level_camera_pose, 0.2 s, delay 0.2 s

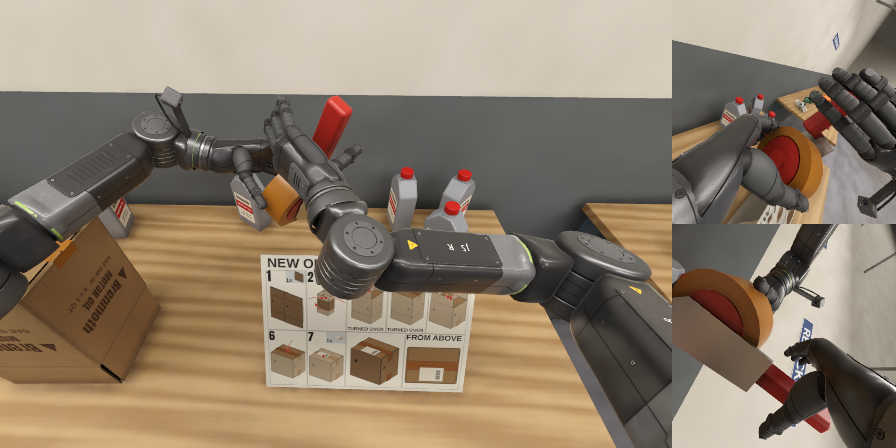R -24 225 428, 30 -7 95, -93 -26 27, 96, tips 15 -12 123, 21 106 124, 4 107 125, -13 106 122, -28 105 102. L -83 319 428, 70 41 -59, -65 2 -76, 96, tips 15 10 123, 20 -106 123, 3 -106 126, -13 -103 122, -28 -101 104. Base. Head 0 43. Camera 1483, 0 69 72, 100 0 0
R494556357530493595407474527096t500500500i500500500m500500500r500500500l500500500 L479580357570541441435502424096t500500500i500500500m500500500r500500500l500500500 B500500500 E500500

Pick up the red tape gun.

R500556367529493595407474527096i500501500l500501499 L479579357570540441435503424086t498461501i496527504m502522501r506511502 E499500
